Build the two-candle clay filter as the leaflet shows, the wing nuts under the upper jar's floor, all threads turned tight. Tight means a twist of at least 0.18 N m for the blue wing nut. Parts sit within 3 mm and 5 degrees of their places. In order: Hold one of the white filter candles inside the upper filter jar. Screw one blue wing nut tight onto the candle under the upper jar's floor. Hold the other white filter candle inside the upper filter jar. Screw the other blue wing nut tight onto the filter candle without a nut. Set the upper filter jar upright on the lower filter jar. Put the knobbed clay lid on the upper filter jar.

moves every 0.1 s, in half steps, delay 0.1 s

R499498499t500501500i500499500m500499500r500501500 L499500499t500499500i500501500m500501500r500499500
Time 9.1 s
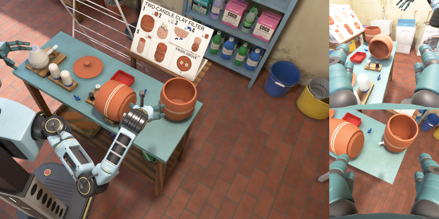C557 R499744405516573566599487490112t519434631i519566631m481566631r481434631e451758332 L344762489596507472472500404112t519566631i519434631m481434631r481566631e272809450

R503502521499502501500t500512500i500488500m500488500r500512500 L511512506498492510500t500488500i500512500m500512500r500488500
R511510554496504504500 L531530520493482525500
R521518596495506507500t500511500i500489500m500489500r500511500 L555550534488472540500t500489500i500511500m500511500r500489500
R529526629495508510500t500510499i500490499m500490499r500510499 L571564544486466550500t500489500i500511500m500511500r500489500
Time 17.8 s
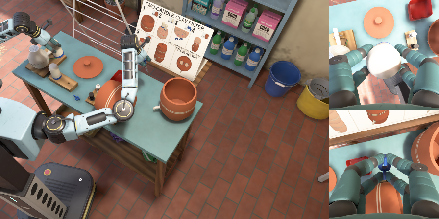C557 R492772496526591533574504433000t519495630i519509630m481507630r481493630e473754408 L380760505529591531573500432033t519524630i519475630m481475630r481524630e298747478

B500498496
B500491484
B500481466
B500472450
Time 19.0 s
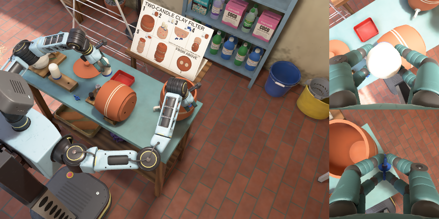C557 R548773431535591523548504412000t519495630i519509630m481507630r481493630e501754355 L446760477537591520546500411033t519524630i519475630m481475630r481524630e358747480

Rt500527482m500460465
hold
hold
hold
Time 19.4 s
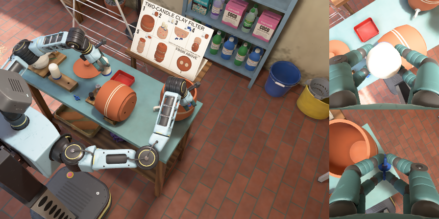C557 R547772433535591523548503412000t519495630i519509630m481507630r481493630e500754355 L444760478537591519547500412033t519524630i519475630m481475630r481524630e358747480

hold
hold
hold
R479510500510490518500 L481512509488480505500
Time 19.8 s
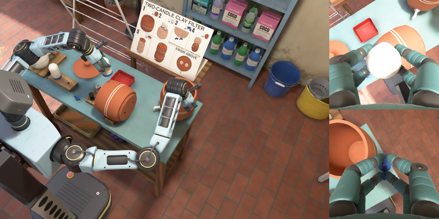C557 R547772433535591523548504412000t519495630i519509630m481507630r481493630e501754355 L445760478537591520547500412033t519524630i519475630m481475630r481524630e358747480

R462524499520480538500 L471524515477460513500e497494500
R448536498528472553500 L458536522466446516500e480486504
R439540498532468560500 L452542527462438515500e470486508
R431542497532466563500 L446544529460436512500
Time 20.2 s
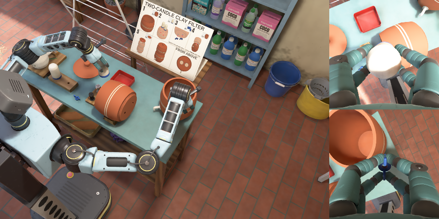C557 R541778433511592537555526420000t519495630i519509630m481507630r481493630e500756350 L440765481527595513567492426033t519524630i519475630m481475630r481524630e356746480

R424544498532466563500 L445546528458436507500
R419548497530466564500 L446548527456436507500
R415554495530466564500 L449550524456438507500
R410558495532468566500 L454552520453440507500
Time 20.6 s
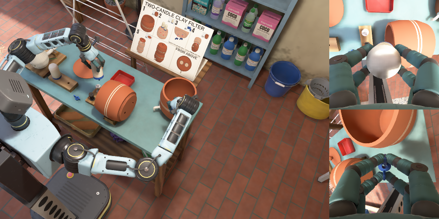C557 R528785433472582550554556438000t519495630i519509630m481507630r481493630e500761345 L432773485520598498588481457033t519524630i519475630m481475630r481524630e350750483

R403564496533470564500 L458550516451440508500
R395570497533472564500 L462550512450442510500
R390574499536472564500t500526483m500460464 L465550509450444513500
R385580500536474564500 L468548507448446514500
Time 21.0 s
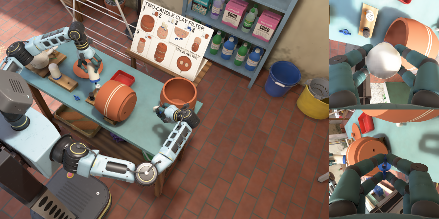C557 R511796434439557556539582458000t519495630i519509630m481507630r481493630e498766341 L426781487519596478598479494033t519524630i519475630m481475630r481524630e345756485

R384584505539476565500 L471548504447448515500
R385584506538480560500 L474546501447450518500
R390580509536482556500 L477544499445450519500
R403570511531486547500 L482542495445452522500
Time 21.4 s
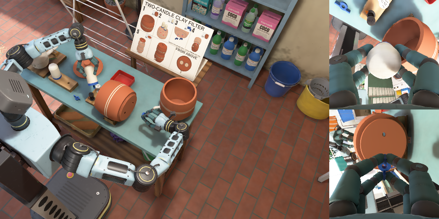C557 R493808435419522555512597480000t519495630i519509630m481507630r481493630e497776343 L422789487519588456596492526033t519524630i519475630m481475630r481524630e343763485

R419558511526488538500 L485540495446452524500
R444538507517492525500 L488540492446452527500
L489538491446454527500
R486506499 L489536488447454528500
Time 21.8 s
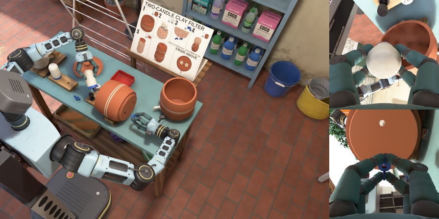C557 R483816436414501552496600492000t519495630i519509630m481507630r481493630e494785347 L420795486522574437585517549033t519524630i519475630m481475630r481524630e342769484

R493500498501500501500 L491534487447454528500
R496498498 L494534487447454531500
L494532487449454532500t499479493i501536482m501537482r501465483
L495530486449454532500
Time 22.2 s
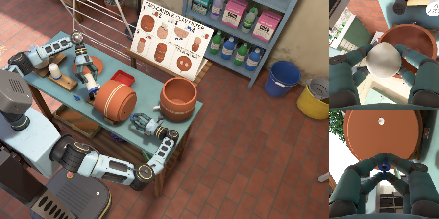C557 R483816436414500552495600492000t519495630i519509630m481507630r481493630e494785347 L420801483529558424566546560033t519524630i519475630m481475630r481524630e340775483

L497528484450454534500
L498526483451454535500i501536482m501536482r501465483
L500526482451452535500
L501524480453452537500
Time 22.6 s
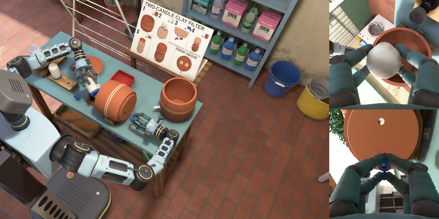C557 R483816436414500552496600492000t519495630i519509630m481507630r481493630e494785347 L420805481539544419539572557033t519524630i519475630m481475630r481525630e335781482

L500522479453452537500
L503520479454452538500
L506518476455452540500
L516516473457454539500
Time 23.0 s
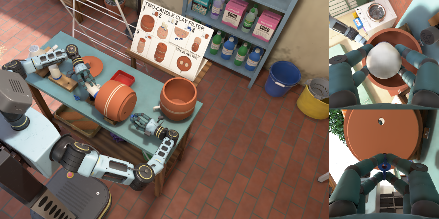C557 R483816436414500552496600492000t519495630i519509630m481507630r481493630e494785347 L421808478553533422507590543033t519524630i519475630m481475630r481525630e327785480

L522512470461458535500
L518508476473472524500i501536482m501536482r501465483
L509504486485484513500i501536482m501536482r501465483
L502500493i501536482m501536482r501465483
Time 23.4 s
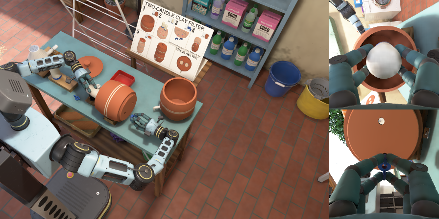C557 R483816436414500552496600492000t519495630i519509630m481507630r481493630e494785347 L425810474561530427486595526033t519524630i519475630m481475630r481525630e323787479

Li501536482m501536482r501465483
Li501536482m501536482r501465483
Li501536482m501536482r501465483
L500498497i501536482m501536482r501465483
Rt499525484m500460463r500539465 L515502490i501536482m501536482r501465483
R497498500 L533508476i501536482m501536482r501465483
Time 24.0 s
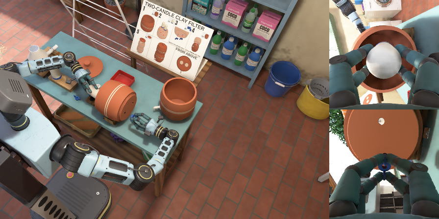C557 R483816436414500552496600492000t519495630i519509630m481507630r481493630e494785347 L425810474562529427485595526033t519524630i519475630m481475630r481525630e323787479

R496498501 L560518460495500491500i501536482m501536482r501465483
R493500504 L580526448488500481500i501536482m501536482r501465483
R487500506 L577526445485500474500i501536482m501536482r501465483
R483500507e502496506 L562522450485500471500i501536482m501536482r501465483
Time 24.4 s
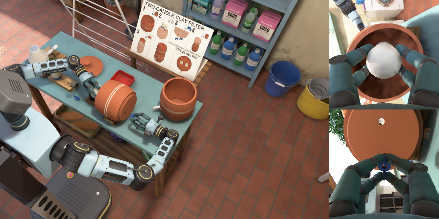C557 R482816437414500552496600492000t518495630i519509630m481507630r481493630e494785347 L435813468563523426490597522033t519524630i519475630m481475630r481525630e331792477

R480500510 L546514459485498474500i501536482m501536482r501465483
R477498510 L536512465487498477500i501536482m501536482r501465483
R480500510 L530508471490498482500i501536482m501536482r501465483
R483500507 L528506475494500487500i501536482m501536482r501465483
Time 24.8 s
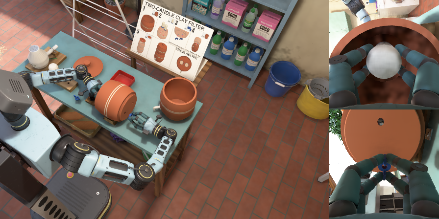C557 R479816439414500552496600492000t518495630i519509630m481507630r481493630e494785348 L443815461565508425504599514033t519524630i519475630m481475630r481525630e338798472

R487500506 L522502480i501536482m501536482r501465483
R490498504 L515500487i501536482m501536482r501465483
Li501536482m501536482r501465483
L502498496i501536482m501536482r501465483
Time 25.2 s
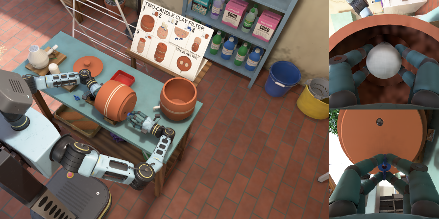C557 R478816440414500552495600492000t518495630i519509630m481507630r481493630e494785348 L447816458565504424508599512033t519524630i519475630m481475630r481525630e341800471

Li501536482m501536482r501465483
Li501536482m501536482r501465483
Li501536482m501536482r501465483
Li501536482m501536482r501465483
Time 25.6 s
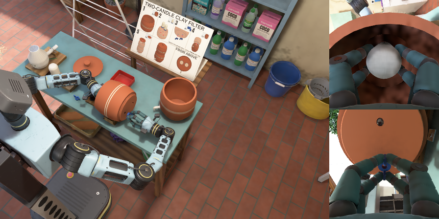C557 R478816440414500552496600492000t518495630i519509630m481507630r481493630e494785348 L447816458566504425508599512033t519524630i519475630m481475630r481525630e341800471

R496498498 Li501536482m501536482r501465483
R494498500 L499498499i501536482m501536482r501465483
R493498498 L500498497i501536482m501536482r501465483
R493498498 L503498495i501536482m501536482r501465483
L507498493i501536482m501536482r501465483
L510498491i501536482m501536482r501465483
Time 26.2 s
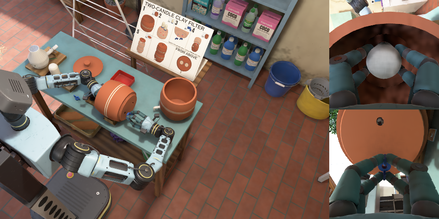C557 R477816440414500552496600492000t518495630i519509630m481507630r481493630e494785347 L448816458566504425508599512033t519524630i519475630m481475630r481525630e342800470

L516498488i501536482m501536482r501465483
R494498500 L518498487i501536482m501536482r501465483
R493498501 L518498487i501536482m501536482r501465483
R491498502 L516498488i501536482m501536482r501465483
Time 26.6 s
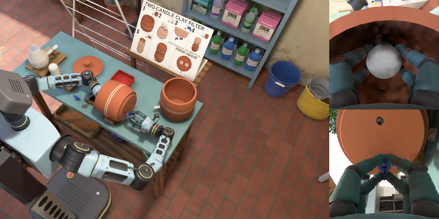C557 R477816440414500552496600492000t518495630i519509630m481507630r481493630e494785347 L450816456565504424508599512033t519524630i519475630m481475630r481525630e344800470

R490498504 L513496491500498500500i501536482m501536482r501465483
R490498504 L509496492i501536482m501536482r501465483
R490500504496500501500 Li501536482m501536482r501465483
R491500502472500517500 Li501536482m501536482r501465483
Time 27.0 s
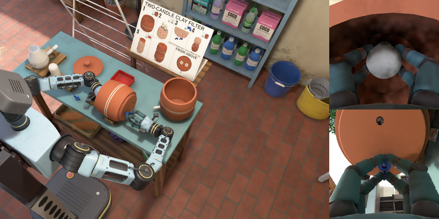C557 R476816441414500552495600492000t518495630i519509630m481507630r481493630e494785348 L453816454566504425508599512033t519524630i519475630m481475630r481525630e346800469

R494500502443500532500 Li501536482m501536482r501465483
R496500501415500549500 Li501536482m501536482r502465483
R496500501397502559500t501525485 Li501536482m501536482r502465483
R496500501387502566500 Li501536482m501536482r502465483
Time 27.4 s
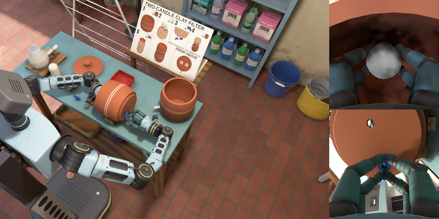C557 R476816441414500551478590463000t518495630i519509630m481507630r481493630e495784348 L453816454566504425507599512033t519524630i519475630m481475630r481525630e346800469

R496500501383502570500 Li502536482m501536482r502465483
R496500501381500571500 Li502536482m502536482r502465483
R494500500380500569500 Li502536482m502536482r502465483
R494500500386500567500e508484512 Li502536482m502536482r502465483
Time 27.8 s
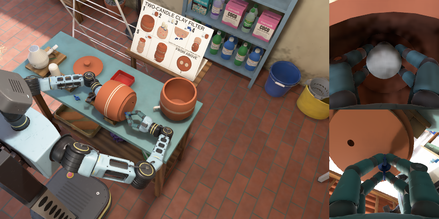C557 R476816441414500552452538421000t519494631i519508630m481507630r481493630e495783349 L453816454566504425507599512033t519524630i519475630m481475630r481525630e346800469

R494500500396500560500 Li502536482m502536482r502465483
R499500499425500542500 Li502536482m502536482r502465483
R502500496 Li502536482m502536482r502465483
R503498495 Li502536482m502536482r502465483
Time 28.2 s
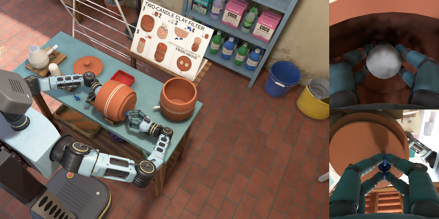C557 R475817441414500552449479416000t519494631i519508630m481507630r481493630e496781350 L453816454566504425507599512033t519524630i519475630m481475630r481525630e346800469

Li502536482m502536482r502465483
Li502536482m502536482r502465483
Li502536482m502536482r502465483
Li502536482m502536482r502465483
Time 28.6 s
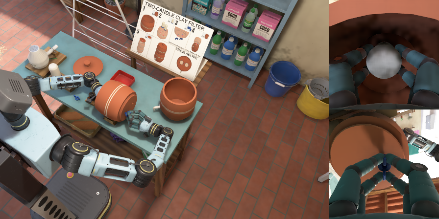C557 R476817441414500552450474417000t519494631i519508630m481507630r481493630e496780350 L453816454566504425507599512033t519524630i519475630m481475630r481525630e346800469

Li502536482m502536482r502465483
R501500499493500504500t500520489i500467477m500467474r500533476 Li502536482m502536482r502465483
R500500497460500522500t500507497i500488494m500487493r500513494 Li502536482m502536482r502465483
R497498497422500545500t500499500i500501500m500501500r500499500 Li502536482m502536482r502465483
R497498497392500562500t500497500i500503500m500503500r500497500 Li502536482m502536482r502465483
R497498497377500572500t500495500i500505500m500504500r500495500 Li502536482m502536482r502465483
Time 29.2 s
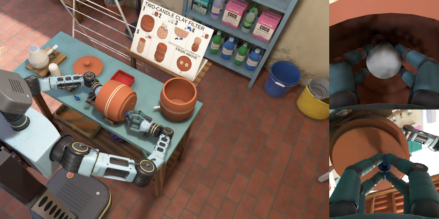C557 R476817440414500552456449427002t519492631i519510631m481509631r481492631e497780350 L453816454566504425507599512033t519524630i519475630m481475630r481525630e346800469

R497498497371500575500t500494500i500506500m500505500r500494500 Li502536482m502536482r502465483
R496498498369500576500t500494499i500503500r500496500 Li502536482m502536481r502465483
R496498498369500576500t500495499m500503499 Li502536482m502536481r502465483
R499498496377500572500i500499500r500499500e505484509 Li502536482m502536482r502465483
